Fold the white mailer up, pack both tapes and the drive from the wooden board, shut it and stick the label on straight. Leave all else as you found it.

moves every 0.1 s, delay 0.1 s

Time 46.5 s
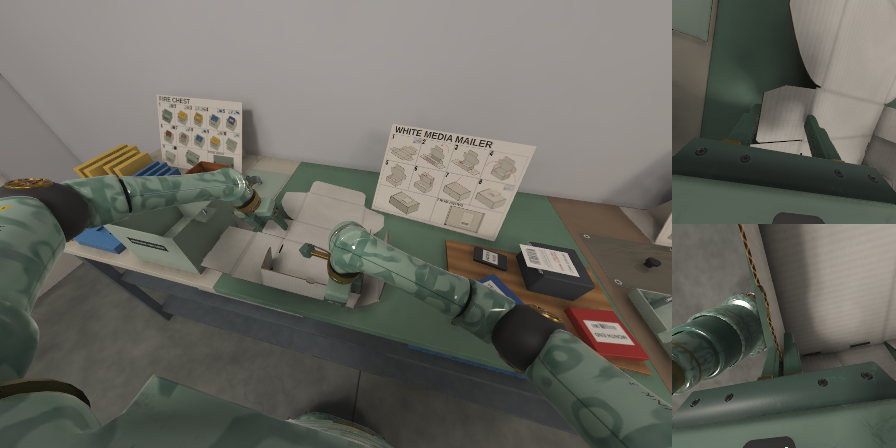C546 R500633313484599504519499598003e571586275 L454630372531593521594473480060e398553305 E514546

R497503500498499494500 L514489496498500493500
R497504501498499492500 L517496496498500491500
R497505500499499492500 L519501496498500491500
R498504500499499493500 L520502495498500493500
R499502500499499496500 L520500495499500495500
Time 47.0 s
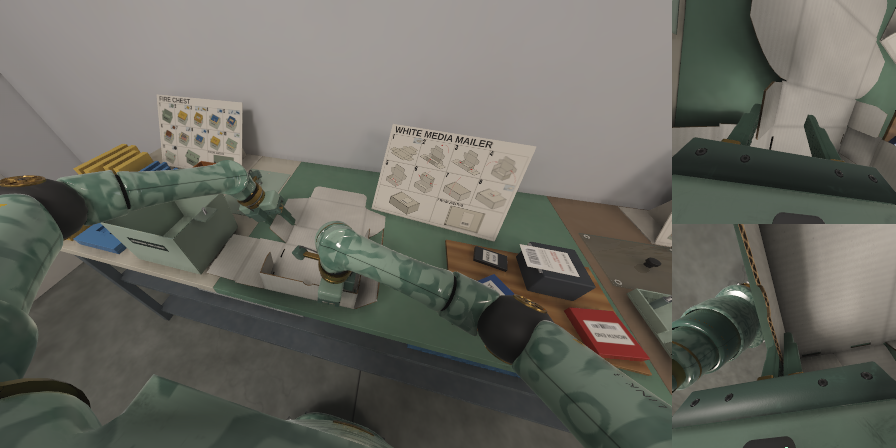C546 R499635313496600501520500598003e565584278 L462625371541589518590462481060e398553305 E514546

L521500495
L522501495
L521504495
L520507495e511501507
L518511496
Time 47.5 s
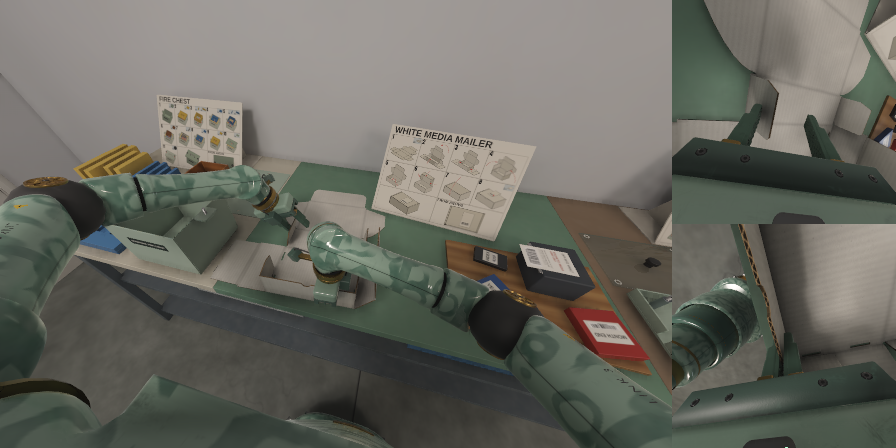C546 R499636314501600501520499598003e562583278 L473626369545587518589458482060e402555308 E514546

L516514497
L513517497
L509518497
L505511498
L500500500501500500494
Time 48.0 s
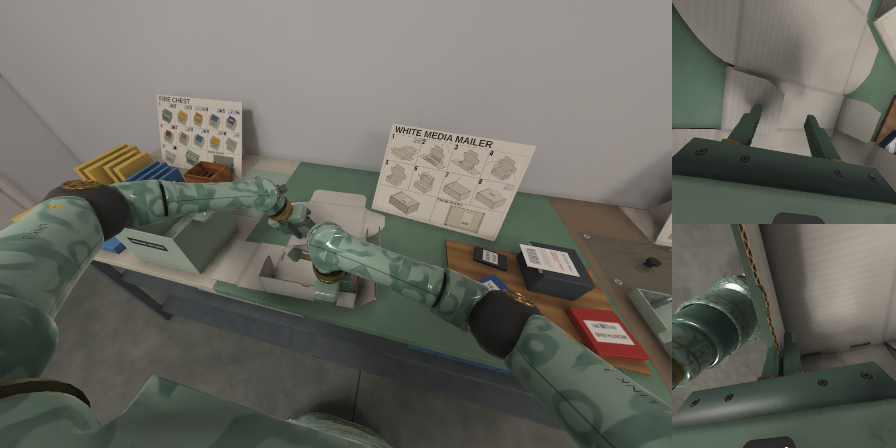C546 R499636313501600500519499598003e562582279 L481634367545587518589458482060e408558310 E514546

L490481502504499502500
R499500499 L481463504507499505494
L474457503508499506500
L470460499508499506494
R500500499502500501500 L464470491508499506500
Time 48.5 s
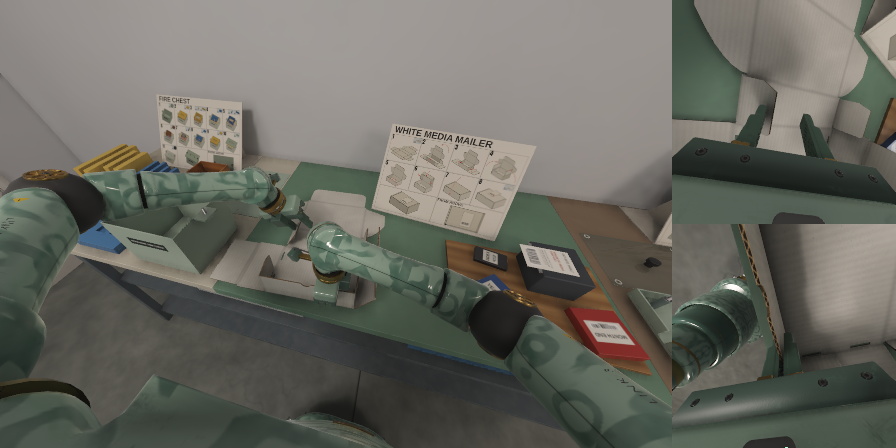C546 R499636313500600501519499598003e562583278 L474622368540588526591465479048e401551308 E514546

R499499498506500501500 L459481483508499506494
R499499496510500501500 L456489478508499506500
R500499495511500501500 L455493476508499506494
R500499496512500501500 L455496474508499507500
R500498496512500502500 L456497474508499507494
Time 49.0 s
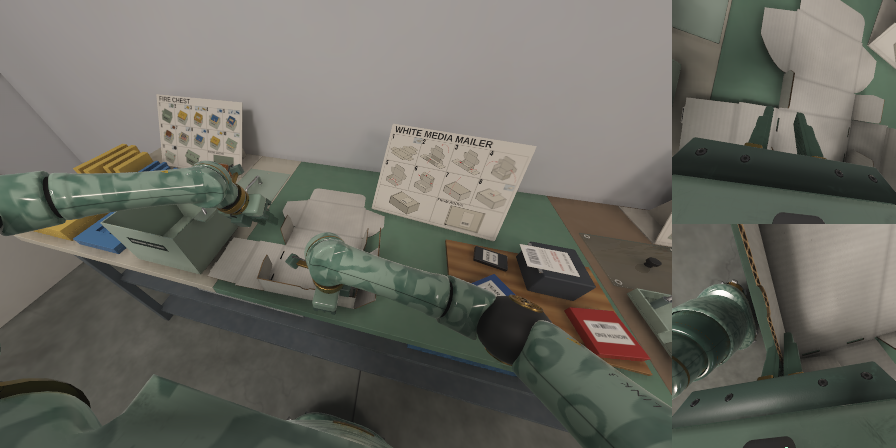C546 R499635312500599514520486597003e566585277 L452612359529587541595479477030e383545292 E514546

R500499496512500502500 L457498473508499506500
R500499496512501501500 L458499472508499506494
R500499496513501501500 L462504469508499506500
R500499497513501501500 L467512466508499506494
R500500497512501501500 L474519463508499507500
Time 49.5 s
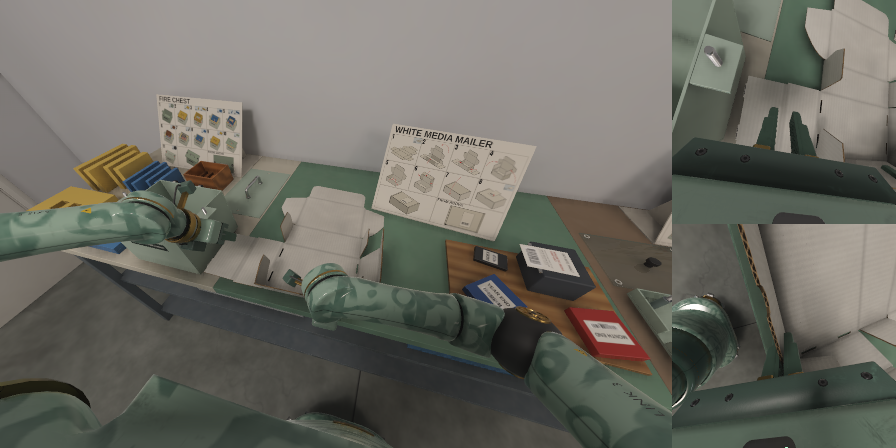C546 R499635311499592538521463590003e570588274 L429612344518582554597494477018e369542268 E514546

R500500497512501501500e502504496 L480524462508499507496e494499472
R500500497513501501500e503508492 L485528465508499506500
R500499497512501502500 L488529471507499505500
R500500498507501501500e500512489 L494519482504500503500
Re497515486 L499506494
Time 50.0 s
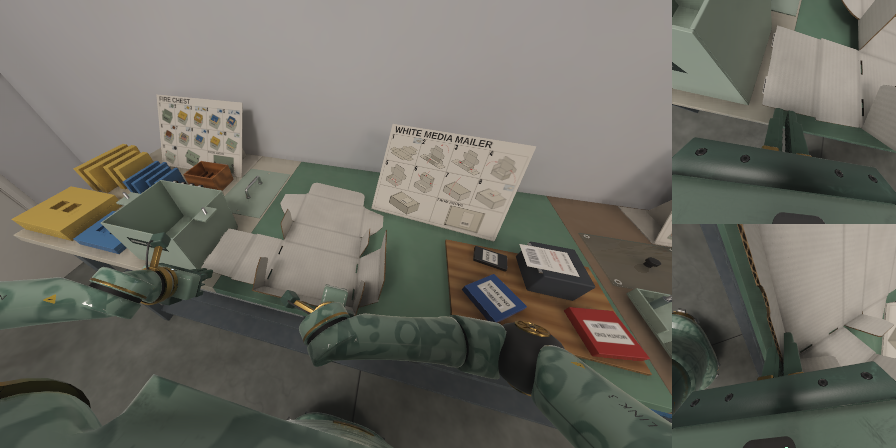C546 R499635309499581559524443579003e571592270 L418626325508575566597508479006e366542256 E514546

R500500500501501500500e497515485 L499503499501500501494
R500499499505501501500e499511488 L497518498503499503500
R500499497510502501500 L496535497506499505500
R500500498508501501500 L499528498505500504500
L501510499502500501500
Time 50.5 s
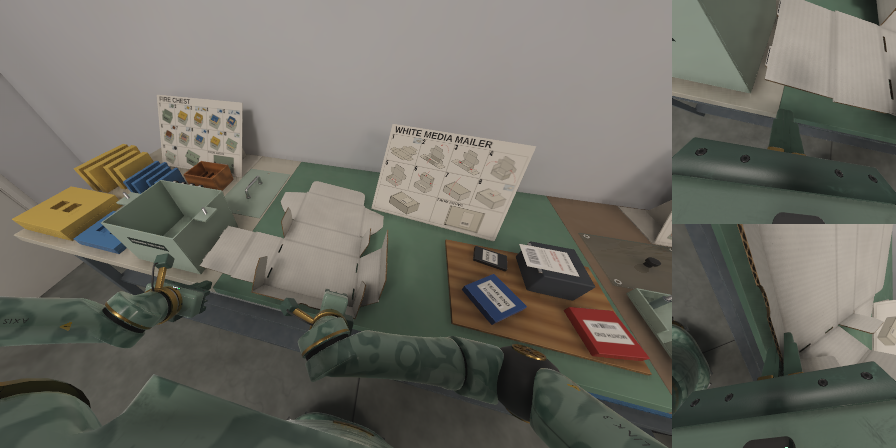C546 R499635309500575566525436573003e570599263 L417635323504571571597514480000e368545264 E514546

hold
hold
hold
hold
hold
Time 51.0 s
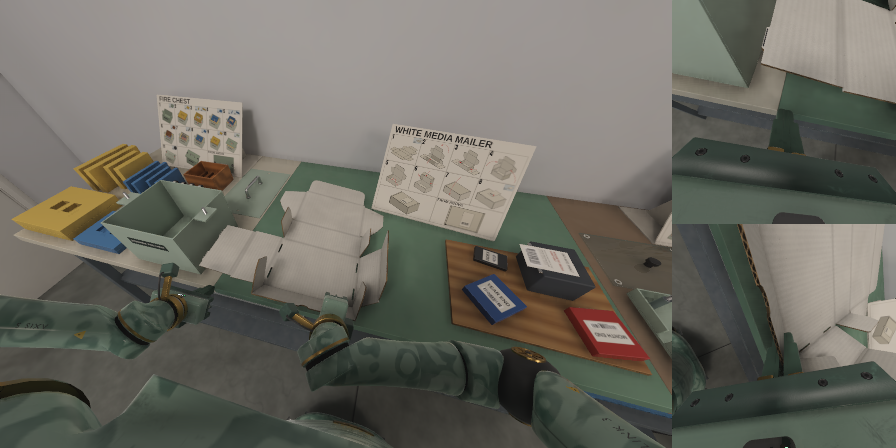C546 R499635309500573568525434571003e571599263 L417638323504569572597515480000e369547267 E514546

R501500500
hold
hold
hold
L502499511
L505499522
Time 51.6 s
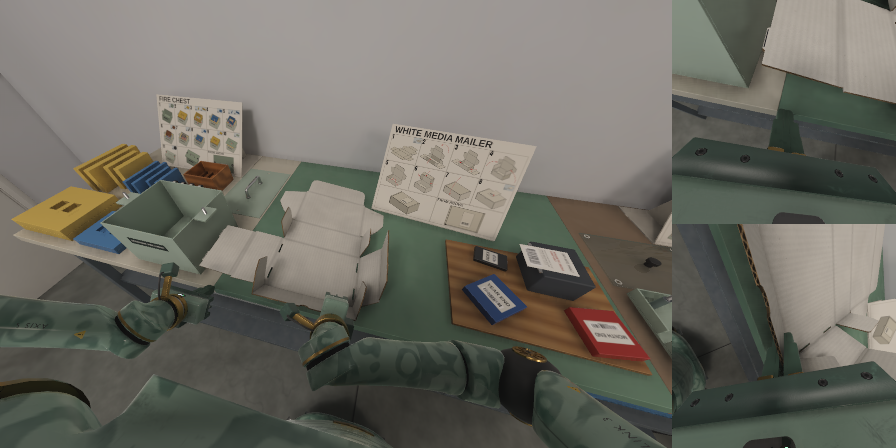C546 R499635309500573568525434571003e571599263 L417638323503569572597515480000e369547267 E514546

L506500527
L505498525
L504487515
L502475505
R500499499500500500500 L503472499500500499500
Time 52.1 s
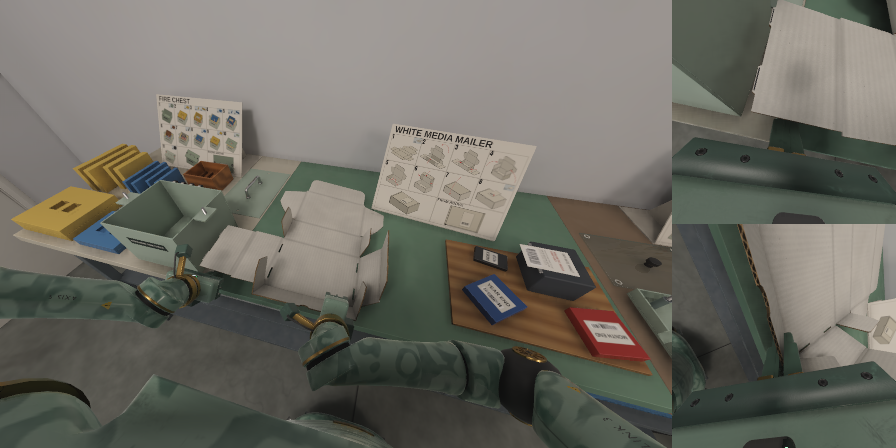C546 R499635309500573568525434571003e571599263 L420636334504570572597515480000e371547272 E514546

R500500499500500498500 L506476499500500498500
R499502500499500495500 L509482499500500496500
R498504500499500493500 L510486499499500495500
R498504500499499493500 L513488499499500494500
R499504499498499493500 L516489499498500494500
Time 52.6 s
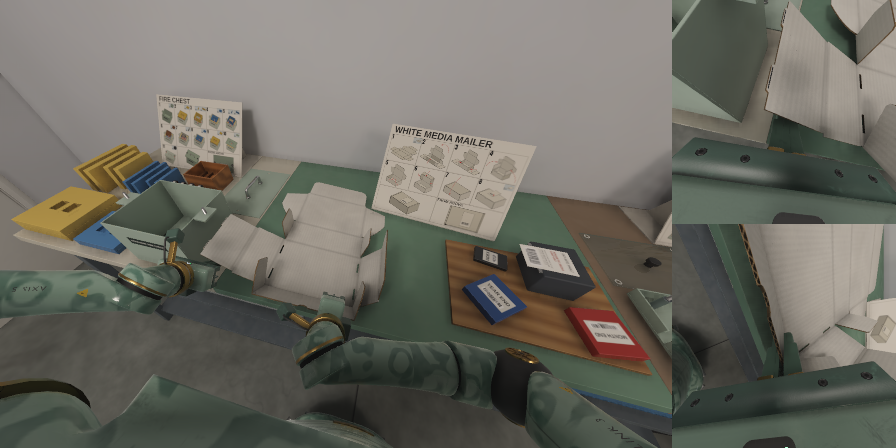C546 R498636309505574568522433571003e568600263 L423624334507570571598510480000e368544265 E514546

R499504499498499493500 L520489497495500494500
R499503499498498494500 L524487496492500496500
L529484496488500499500
L534482497484500502500
R499501499499497500500 L541483497483500504500
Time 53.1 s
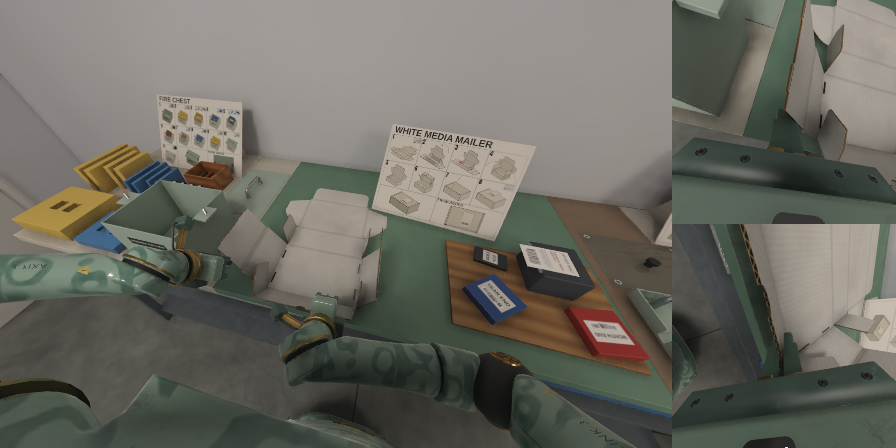C546 R498637309514574566516432572003e563601262 L435618332513577562598500480000e370544269 E514546

L546486497483501504500
L546494498483501504500e537500556
L544501500483500504500
L540508500486499503500
L535512500491499502500
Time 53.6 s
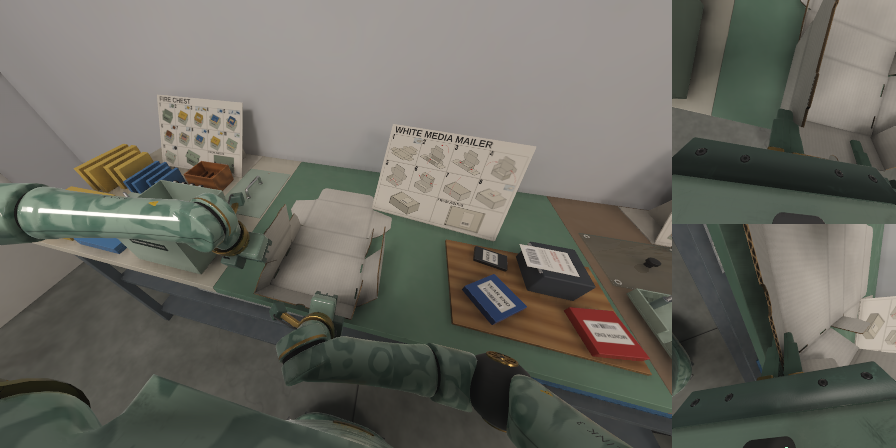C546 R499636310516572568516430570003e561601262 L457613330507594534598500479000e385544296 E514546

L530518499
L527523500
L524528501
L520533502
L513524503
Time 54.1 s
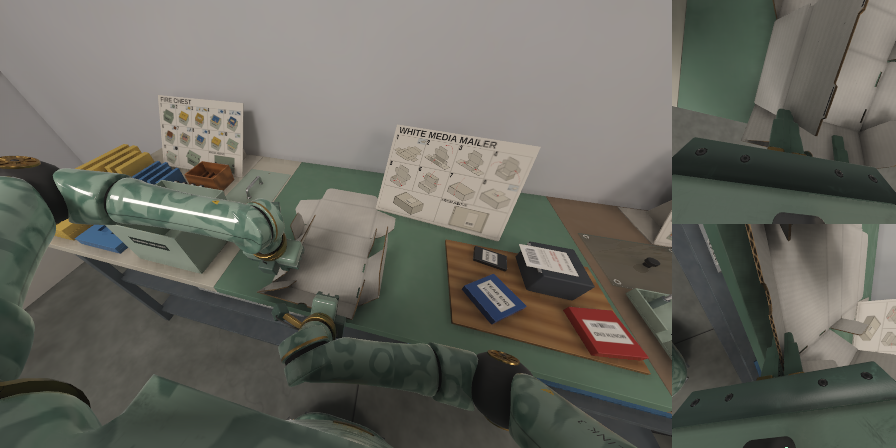C546 R499637311516571569516429569004e562601263 L472621328504596528598501480000e401548309 E514546

L505507502
L505487501
L510470502
L513463502
R501500500499499499500 L513462502
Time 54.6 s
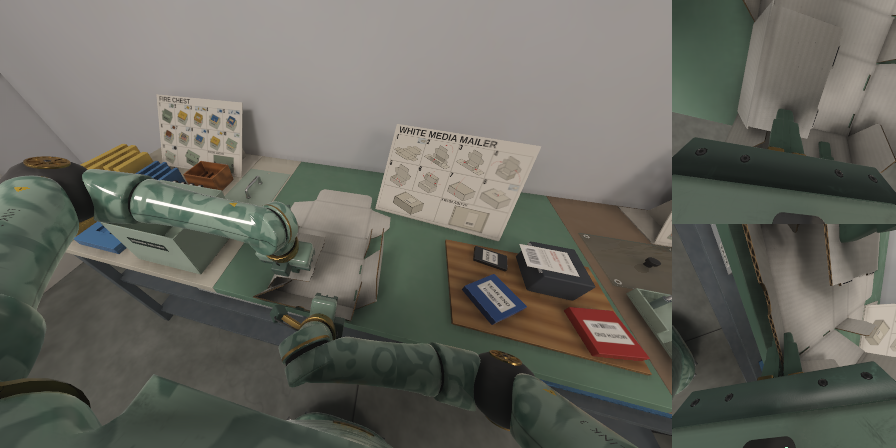C546 R498637309512574566515433572003e563600262 L477620328505596526598500480000e405547311 E514546

L513461502
R500500499 L512463504500502501500
L509478517499510503500
R500500499498500499500 L506493531499518506500
R500499501494500500500 L504501537500521507500
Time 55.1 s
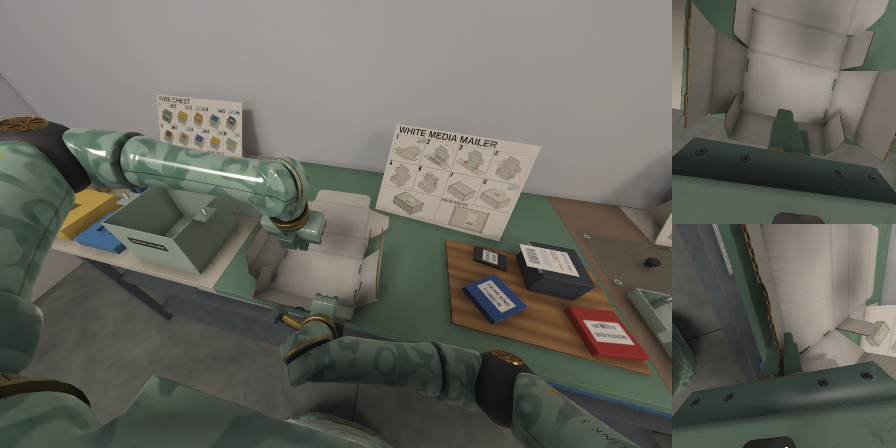C546 R498637309512574566515433573003e563600263 L483601332505597526597502474000e409537314 E514546

R501499502490499500500 L503501538500522507500
R501499503487499501500 L503501537500522508500
R501499503486500501500 L503501538500522508500
R501498503486500501500e496495507 L503502538500522507500
R501499503486499501500 L502503538501523507500
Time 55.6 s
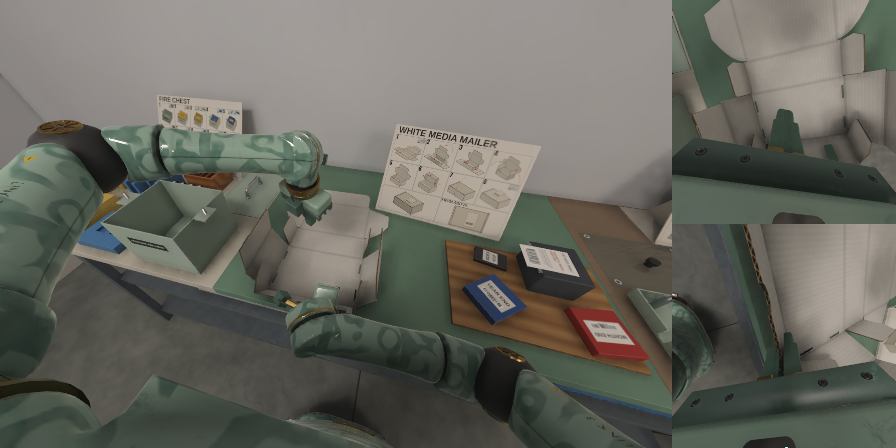C546 R498637310509585551517448584003e563599264 L485602352501597523577514438000e417539317 E514546

R501499503486499501500 L500508537501523507500
R501500503486500501500 L498512535501522507500
R501500503486500501500 L493518531501522507500
R501500503486499500500 L490523528501522507500
R501500503486499500500 L487528523500522508500e510514500
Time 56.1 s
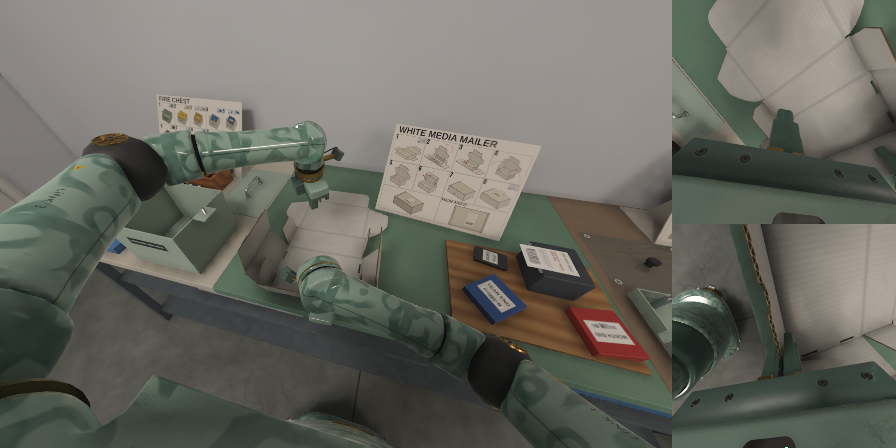C546 R498636312503596528519472594003e561596267 L485607371497597522542521412000e426545319 E514546

R501501503485499501500 L486531518501522508500
R501501503485499500500 L484532516501522508500
R501501503487500500500 L484532515501523507500
R501503501492500499500 L484532514501523507500
R501505500 L484531513501521507500
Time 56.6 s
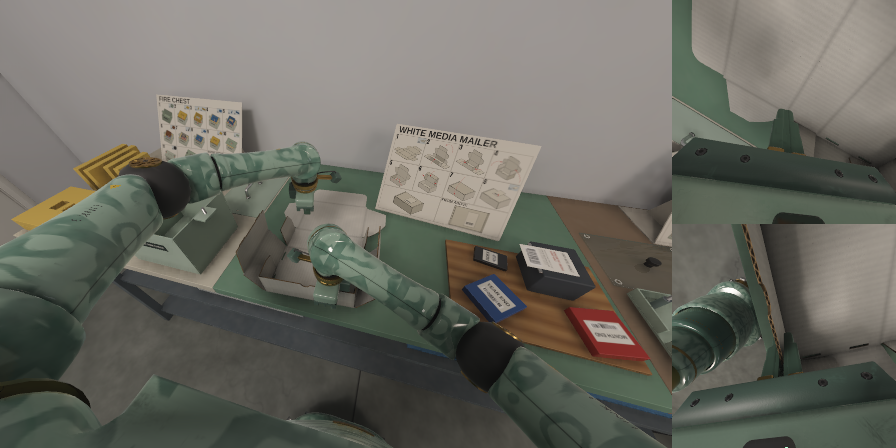C546 R499635313498600502519498598003e558592271 L477623382493597523499523403000e431555319 E514546

L490519508501513505500
hold
hold
hold
R501505499 L482507505498499500500
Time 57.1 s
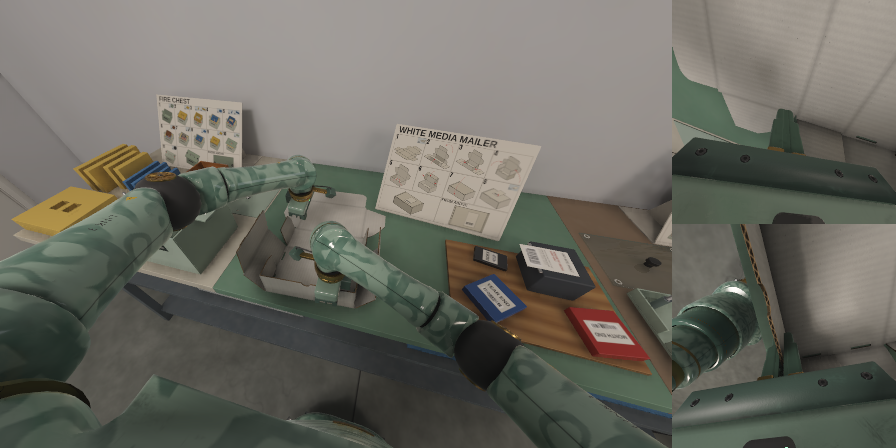C546 R499636314498600501519500598003e557592271 L473631385491596526478523405000e433559318 E514546

R501506499 L467512509496498501500
L474510502
R500507499 L490502493499500500500
L496494487500500500500
L496488485502500500500
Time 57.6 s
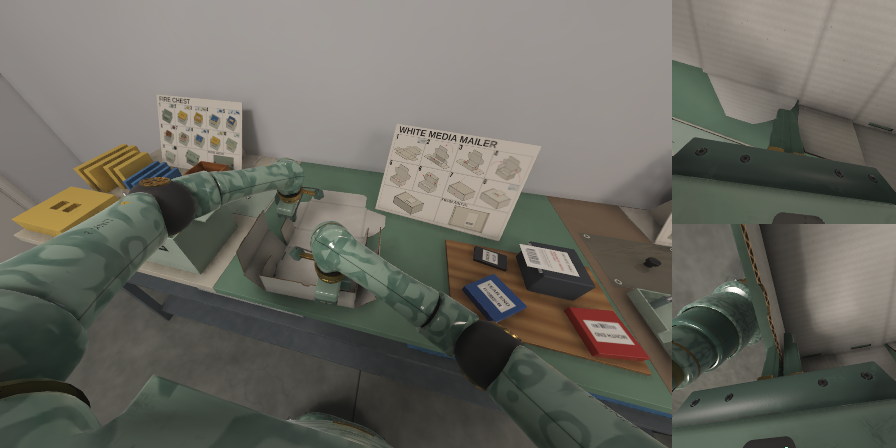C546 R499636314498600501519500598003e557592271 L464635386490597522479519404000e429561317 E514546

L495486484502500500500
R501507500 L495483485502501499500e476487496
L497483486e480487496
L498484484500500499500e483490496
L498485483500500498500e482491495
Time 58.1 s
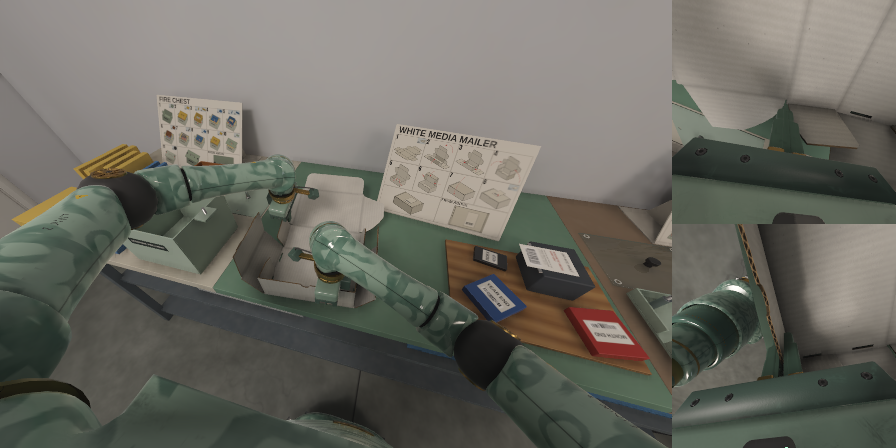C546 R498636313498600500517500599003e557592271 L462627379491596526478524405000e417555315 E514546

L497487481499500498500
L497489480498500498500
L498491479
L498494478498500498500
L496497478
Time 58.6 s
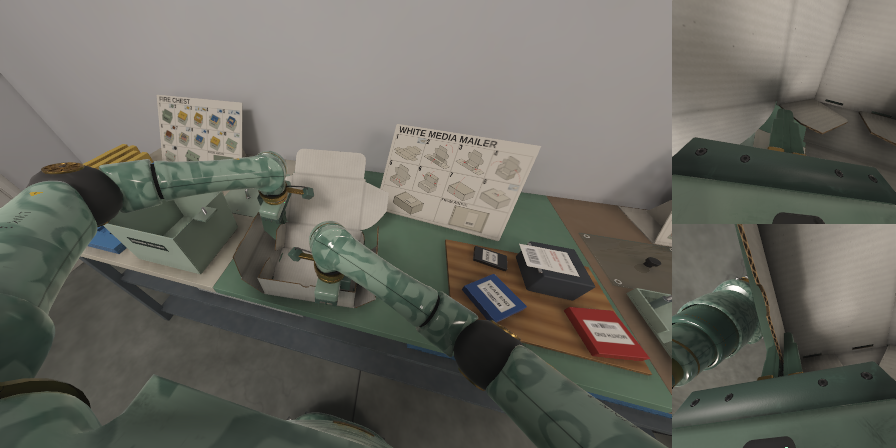C546 R498636313498600500517501598003e557592271 L461620368494596527479525405000e407551312 E514546

L496500478499500499500
L497503478499500498500
L497506478
L496508479498500498513
L497508484496500496500
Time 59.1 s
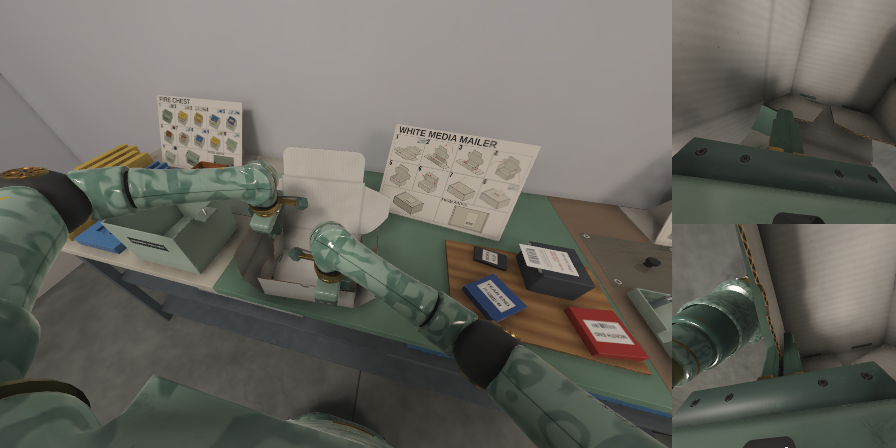C546 R498636314498600500517500598003e557592272 L459620357497596526480525405000e399551307 E514546

L498508488493500494532
L498506489492500496500
L498504488491500499521
L498502488491500501500
L498502488490500502520
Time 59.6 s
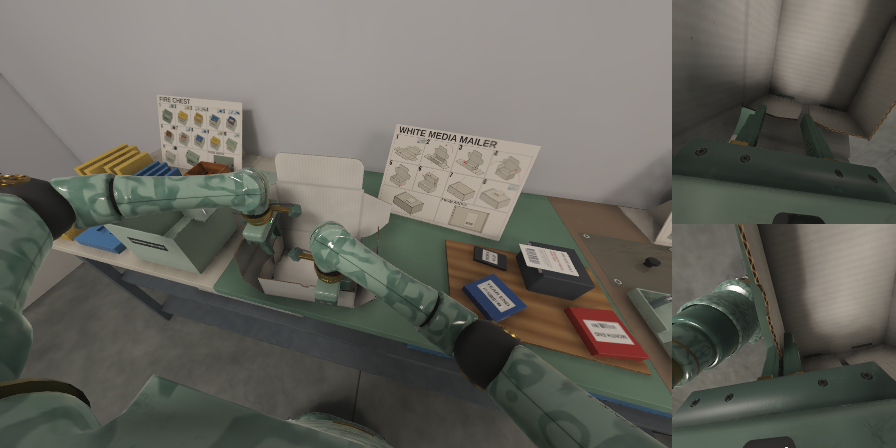C546 R498636314498600500517500598003e557592272 L458622349503599515481516403055e396551305 E514546

L498501488490500502500
L498503486490500502500
L499503490
hold
hold
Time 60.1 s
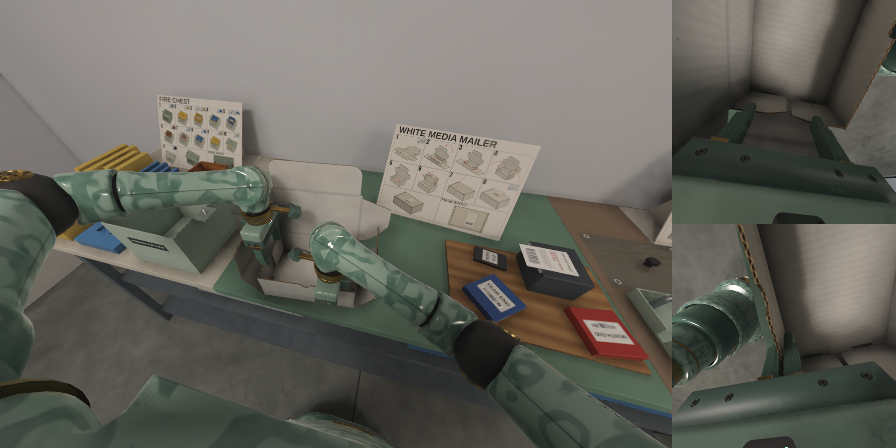C546 R498636314498600500517500599003e557592272 L457622343500600502481502402076e397551306 E514546

R501507501500502498513
hold
hold
hold
R501497500
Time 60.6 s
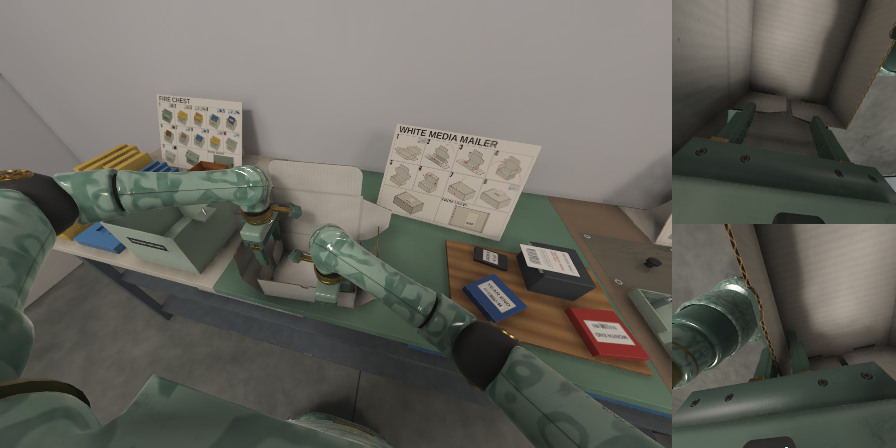C546 R499638313499600500518500598016e557592271 L457622342500600501481501402076e397550305 E514546

R501486500
R500472500
R500466500
R502466498500502500508
R511471487498511502500
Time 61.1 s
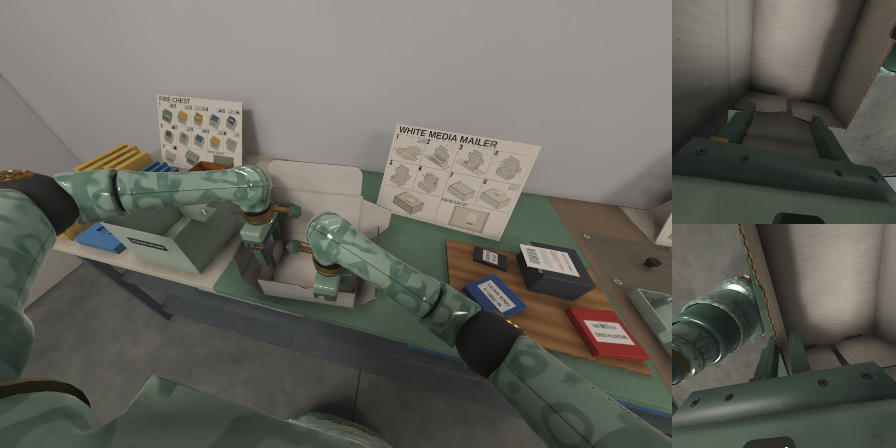C546 R499628314500600500519500598016e558588274 L457622342500600501481501402076e397550305 E514546

R522477475495522505514
R531482472494527506500
R535484473494528507508e551495492
R538487479494529507500e550498485
R541492485494529506507e549499480
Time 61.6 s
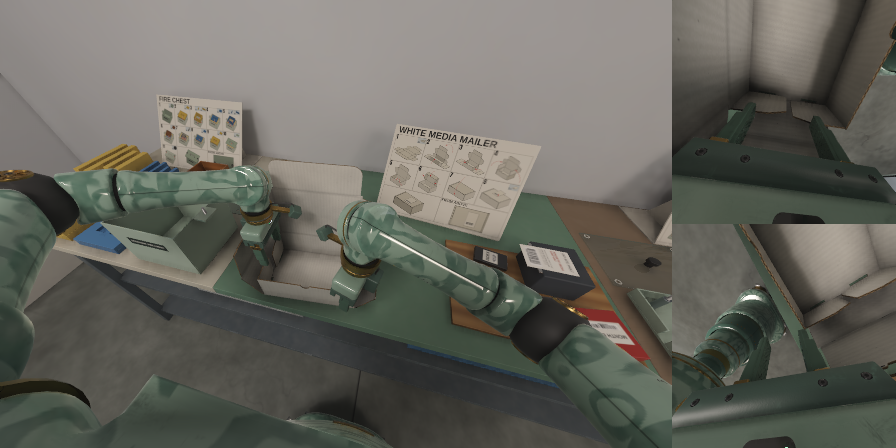C546 R511615303490599497554508584040e579583276 L457622342500600501481501402076e397550305 E514546

R543497493494529506500e546501475
R544500500494528507508e542503472
R540502512494528507500e532503474
R534503524495528507508e520503481 L500502499499500500500
R523504535495528506500e506503492
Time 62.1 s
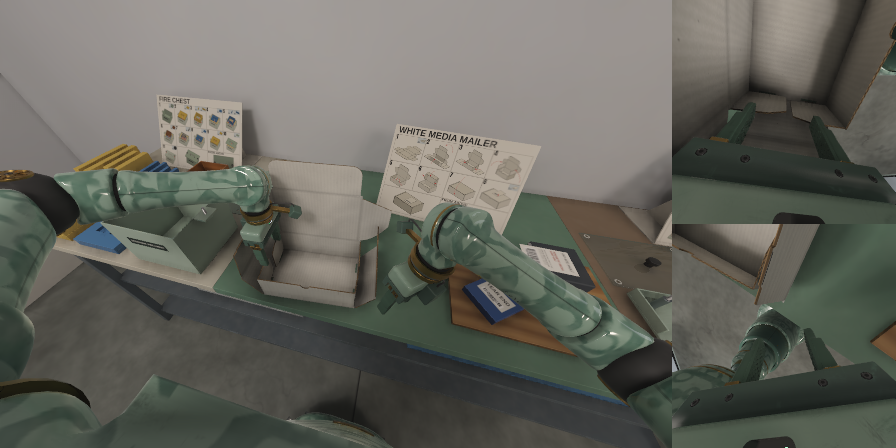C546 R533613301475597497587524543055e602584262 L457622342500600501481501402076e397550305 E514546

R514506543495529506508e495503502 L499502500
R508506547496529506500e488503508
R506505545496527506500e486502509
R503502530498517504500
hold
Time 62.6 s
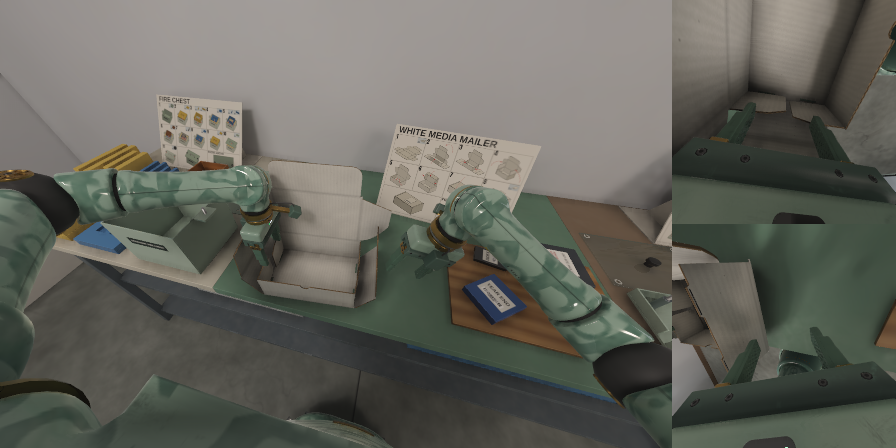C546 R542616323464593504593537491071e600585263 L457622342500600500481500402076e397550305 E514546

R499500502501502500500
R500500500
R499500500
R491500501
R482500502
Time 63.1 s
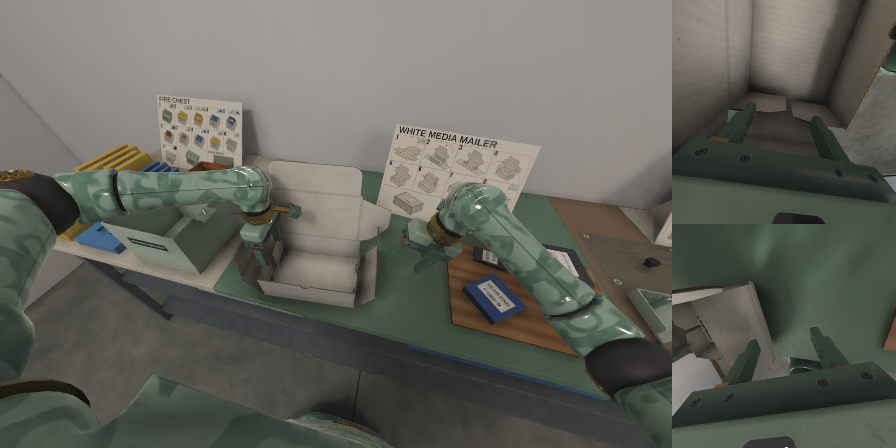C546 R542616326463593506591538485071e599585264 L457622342501600500481500402076e397550305 E514546

R478497503
R476495503
R475496503
R475497504
R475499504
